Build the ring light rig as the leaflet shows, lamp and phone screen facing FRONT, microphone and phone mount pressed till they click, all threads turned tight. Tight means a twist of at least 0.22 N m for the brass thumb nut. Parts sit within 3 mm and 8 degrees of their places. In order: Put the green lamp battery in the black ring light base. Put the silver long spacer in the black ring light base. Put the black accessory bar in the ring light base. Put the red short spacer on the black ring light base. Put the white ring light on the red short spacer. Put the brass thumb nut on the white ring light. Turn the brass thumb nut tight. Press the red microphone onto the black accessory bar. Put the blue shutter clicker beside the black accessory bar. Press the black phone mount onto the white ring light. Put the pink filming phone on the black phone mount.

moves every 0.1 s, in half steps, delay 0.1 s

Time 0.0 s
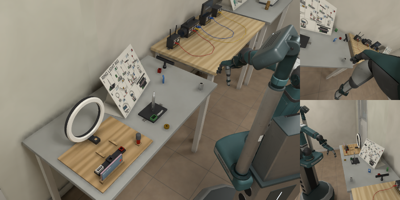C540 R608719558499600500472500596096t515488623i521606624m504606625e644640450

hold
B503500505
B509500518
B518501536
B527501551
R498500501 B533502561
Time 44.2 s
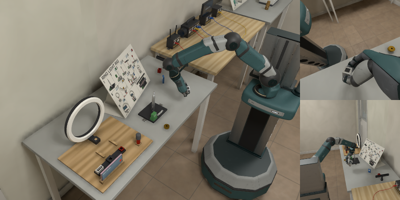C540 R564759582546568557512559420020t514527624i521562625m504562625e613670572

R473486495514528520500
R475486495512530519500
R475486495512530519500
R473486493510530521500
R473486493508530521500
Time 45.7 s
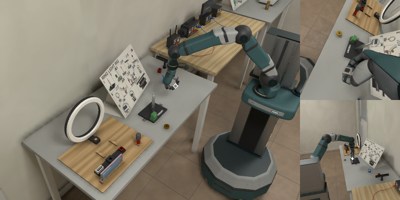C540 R544749576546584530426555461020t515527624i521562625m504562625e622660571

R477484493496532521500
R477484493494530521500
R477486491494530521500
R477484491492530521500
R479484490492530521500
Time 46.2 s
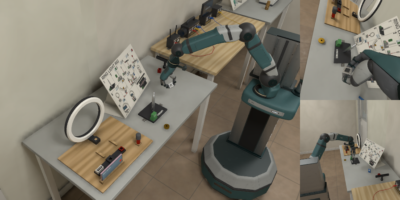C540 R537745573536592514409538483020t515527624i521562625m504562625e627656571

R479484490490530521500
R477486491490530521500
R477486491488528521500
R479486490486528522500
R479486490486528520500
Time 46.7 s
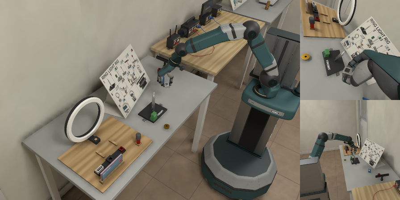C540 R530742570519598497402519507020t515527624i521562625m504562625e631653570

R479486490484528520500
R479486490484526522500
R481486488482526522500
R481486488482526522500
R479486488480524520500
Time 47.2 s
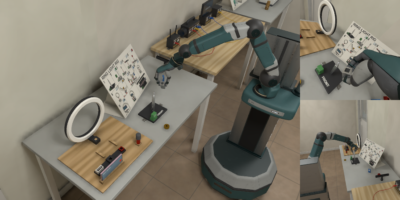C540 R524738566497598480405504530020t515527624i521562625m504562625e634651570

R479488488480524520500
R479488488478522521500
R481490488478522523500
R481488488476520521500
R481490488476520521500
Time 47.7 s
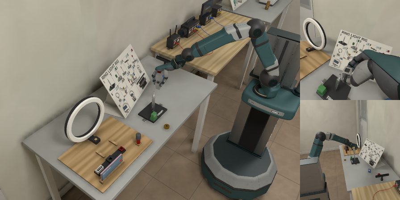C540 R517735563473589464413494549020t515527624i521562625m504562625e636650569

R481492488476518521500
R485504490480514516500
R489516491485510512500
R494516497
R498508498496502502500
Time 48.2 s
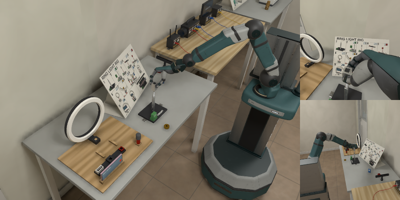C540 R512735560456577454421492561020t515527624i521562625m504562625e634651569

R500500500
hold
hold
R500516502500500498500
R500534502498502496500
R500546502
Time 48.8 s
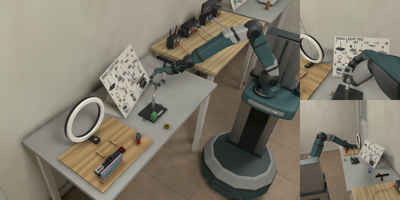C540 R512737560456577453422493562020t515527624i521562625m504562625e632653569

R500544500
R500534500
R500522500
R502512500
R502506500
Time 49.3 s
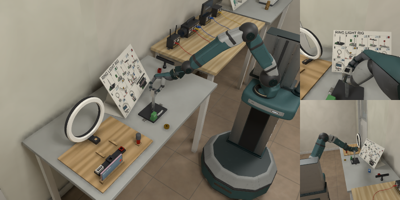C540 R512746560456577453422494563020t515527624i521562625m504562625e628655569

hold
hold
hold
R500522500
R500546500
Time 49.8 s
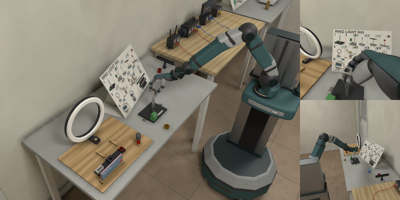C540 R512747560456577453422494563020t515527624i521562625m504562625e628655569

R498560500
R500562502
R500564502
R500566500
R500564500
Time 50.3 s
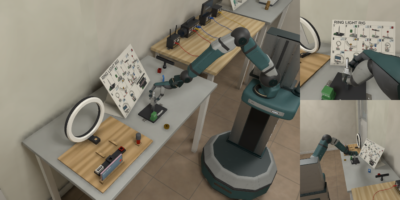C540 R512764560456577453422494563020t515527624i521562625m504562625e620662569

R500560502
R500548502
R500532502
R500516500
Rt500515496
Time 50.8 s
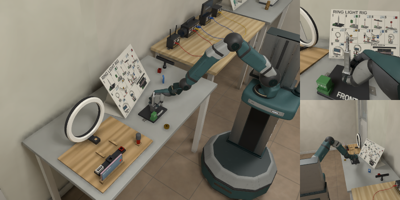C540 R512776560456577453422494563020t515527624i521562625m504562625e613669569

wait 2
Rt500508498i500496499m500497499
Rt501500500i500499500m500499500
Rt500498500i500502500m500502500
Rt500496500i500504500m500504500
Rt500493500i500509500m500511500
Ri500509500m500509500
Rt500498500i500506500
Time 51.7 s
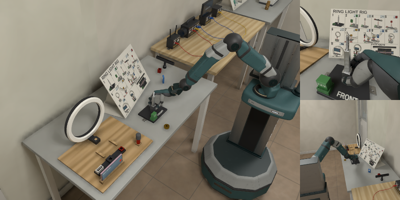C540 R512776560456577453422494563033t515521625i521569625m504569625e613670569

Rt500501500
R505490506500502500500
R514474517
R523458526500504500500
R527446529500506500500
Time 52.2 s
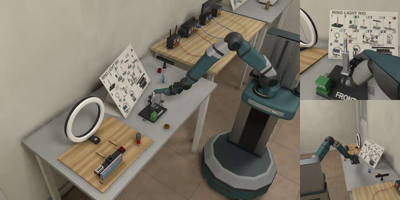C540 R513774561456577453423494563037t515520625i521572625m504573625e614668569

R538442532502506498500
R550440535505504493500
R566450535509500489500
R580466533512496483500
R590476532514494478500
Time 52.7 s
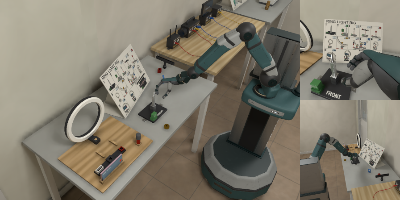C540 R525760570457580457425495566037t515520625i521573625m504573625e629655572

R594480529514494478500
R592480528514492478500
R591482524514492478500
R581484521510492481500
R564488515508494483500
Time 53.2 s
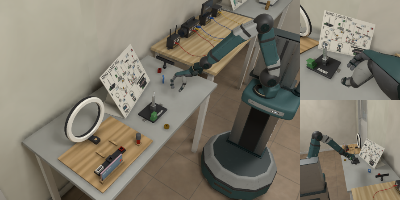C540 R550754578475590466421501561037t515520625i521573625m504573625e648644573

R539494510505496487500
R517498504
hold
hold
hold
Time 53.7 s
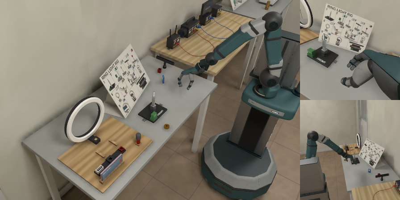C540 R560753581483593468419505559037t515520625i521573625m504573625e656642572

B504500500
B511500500
B520500500
B528500500
B536500501
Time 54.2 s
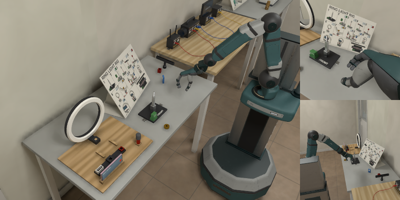C540 R556753576483593468420505559037t515520625i521573625m504573625e653642569

B543500501
B549500500
B555500500
B560500500
B564500500
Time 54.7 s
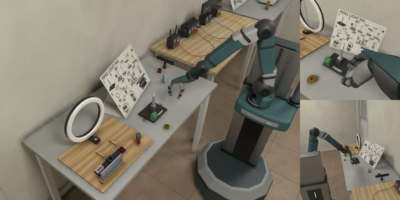C540 R539753553483593468419505559037t515520625i521573625m504573625e636642545

B568500499
B571500499
B573500500
B573500500
B573500500
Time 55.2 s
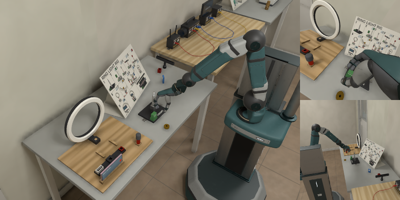C540 R519753526483593468420505559037t515520625i521573625m504573625e618642521

B571500499
B570500499
B566500500
B562500500
B556500500
